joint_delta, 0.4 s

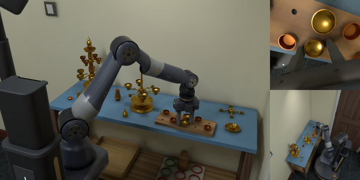R joints 49 43 72 0 65 -80, 402 -392 36, 0 0 -100, 52 -85 0, 50. Torso joints 329. Base. Camera -704 -574 774, 83 33 -46, 36 -93 -1

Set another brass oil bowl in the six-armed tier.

R500500499500500500460 B500500500
